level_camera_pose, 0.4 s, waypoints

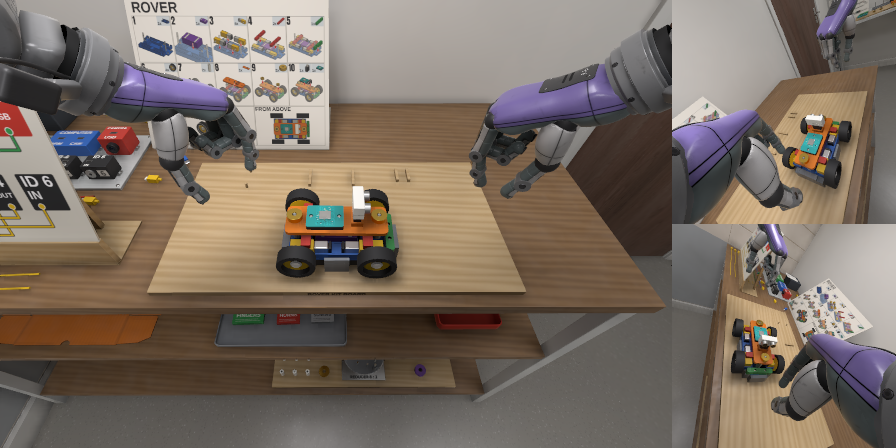R 189 250 274, 0 100 0, -82 0 57, 7, tips 15 31 125, 16 62 126, 6 44 74, -10 40 66. L -129 242 277, 13 99 -5, -67 5 -74, 35, tips 15 -12 124, 15 -81 125, 6 -44 74, -10 -40 66. Base. Head 0 50. Camera 1255, 0 77 64, 100 0 0
R547562319500600500418500557007t500500500i500500500m500500500r500500500 L468561319513599495433505426035t500500500i500500500m500500500r500500500 B500500500 E500500

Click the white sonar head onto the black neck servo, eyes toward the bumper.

L465562318509599496429504429035t500501500i499500500
